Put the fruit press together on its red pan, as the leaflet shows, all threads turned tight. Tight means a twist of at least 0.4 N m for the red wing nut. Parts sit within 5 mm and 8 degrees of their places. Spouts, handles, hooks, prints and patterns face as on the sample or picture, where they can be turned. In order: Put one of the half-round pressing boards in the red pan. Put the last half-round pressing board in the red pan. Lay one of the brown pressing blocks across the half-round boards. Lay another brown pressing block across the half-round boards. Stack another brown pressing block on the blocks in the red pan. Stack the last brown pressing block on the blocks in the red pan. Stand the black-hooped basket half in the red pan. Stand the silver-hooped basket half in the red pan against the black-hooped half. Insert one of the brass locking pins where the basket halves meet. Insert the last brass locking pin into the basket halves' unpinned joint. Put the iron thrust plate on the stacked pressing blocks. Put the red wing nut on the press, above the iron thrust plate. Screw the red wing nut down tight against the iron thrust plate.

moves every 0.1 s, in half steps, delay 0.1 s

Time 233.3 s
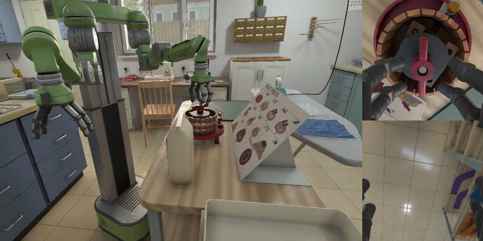C522 R405560390500600500600500505126t518426647i518574647m482574647r482426647e391525462 L519565480500600500448500585049t519538647i518472647m482472647r482528647e471510541

Lt500495499i500511498m500511498r500488498
Lt500499500i500501500m500501500r500499500
Lt500496499i500504499m500504499r500496499
Lt500497501i500496501m500496501r500504501
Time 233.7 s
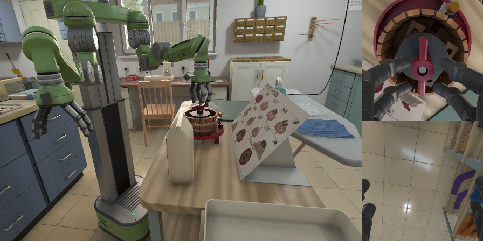C522 R405560390500600500600500505126t518426647i518574647m482574647r482426647e391525462 L519565480500600500448500585033t519528646i518479646m482478646r482521646e471510541

hold
hold
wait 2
L499502503
L499508503
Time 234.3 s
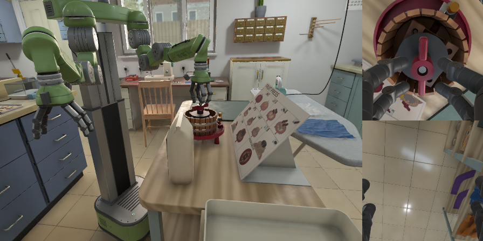C522 R405560390500600500600500505126t518426647i518574647m482574647r482426647e391525462 L519565480500600500448500585034t519525647i518475647m482475647r482525647e471510541

L497514504
L497518504
L497518504
L500514504
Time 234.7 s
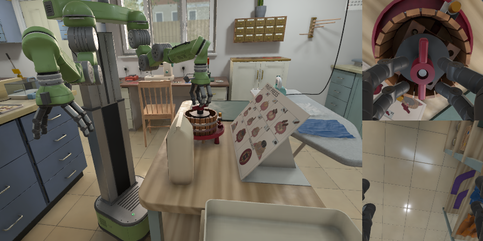C522 R405560390500600500600500505126t518426647i518574647m482574647r482426647e391525462 L519568480500600500448500585034t519525647i518475647m482475647r482525647e471511541

L500510504
hold
hold
Lt500497500i500502500m500502500r500498500
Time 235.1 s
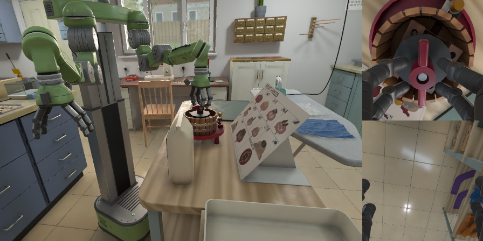C522 R405560390500600500600500505126t518426647i518574647m482574647r482426647e391525462 L519571480500600500448500585034t519525647i518475647m482475647r482525647e471513541

Lt500494500i500505500m500505500r500494500
Lt500494500
Lt500494500i500505500m500505500r500494500
Lt500494500i500505500m500505500r500494500
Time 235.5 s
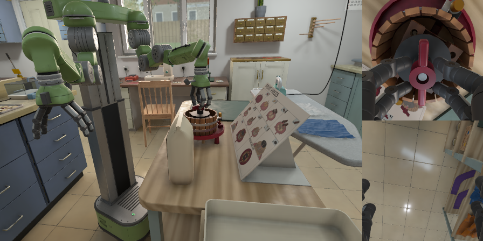C522 R405560390500600500600500505126t518426647i518574647m482574647r482426647e391525462 L519571480500600500448500585024t519520647i518479647m482479647r482520647e471513541

Lt500494500i500505500m500505500r500494500
Lt500494500i500505500m500505500r500494500
Lt500499499i500505500m500505500r500494500
Li500505500m500505500r500494500
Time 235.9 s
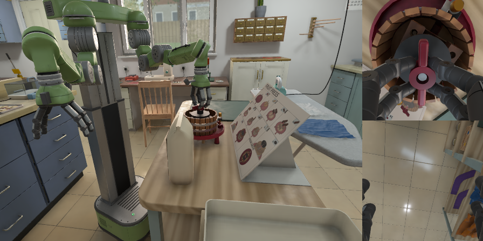C522 R405560390500600500600500505126t518426647i518574647m482574647r482426647e391525462 L519571480500600500448500585013t519514648i518484647m482484647r482514647e471513541

Li500500499m500505500r500493499
Lm500506500r500493499
Lm500506500r500497499
Lt500497499i500505499m500507498r500492497
Lt500484493i500524490m500524487r500474486
Lt500473485i500538477m500539473r500460472
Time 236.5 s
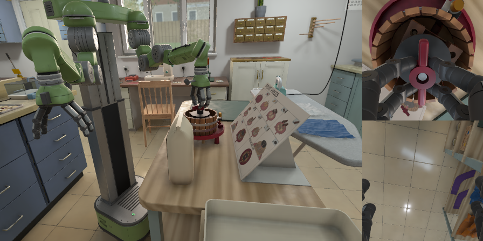C522 R405560390500600500600500505126t518426647i518574647m482574647r482426647e391525462 L519571480500600500448500585012t519514646i518485646m482488648r482512648e471512541

Lt500471483i500540473m500543468r500455467
Lt500479488i500531481m500535477r500463476
Lt499477487i500534479m500538474r500460473
Lt499474485i500537475m500541470r500457469
L499496503500498500500t499474484i500538474r500457468
Lt500480489i500530482m500535478r500463477
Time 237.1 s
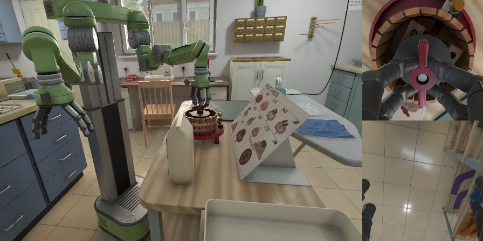C522 R405560390500600500600500505126t518426647i518574647m482574647r482426647e391525462 L519571480500600500448500585005t519510645i518489645m482490646r482510647e471513541

Lm500534478r500464477
Lt500477487i500534479m500538474r500460473
Lt500474484i500537475m500541470r500457468
L497500504499506498500t500473483i500539473m500543468r500455466
L497504504499518498500
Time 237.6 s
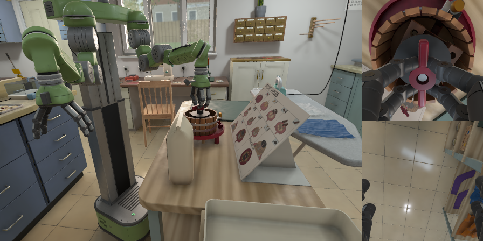C522 R405560390500600500600500505126t518426647i518574647m482574647r482426647e391525462 L519571480500600500448500585005t519510645i518490645m482490646r482510647e471512541

L497510506500534500500
L497514506501556502500
L497516506501572502500
L497518506501578502500
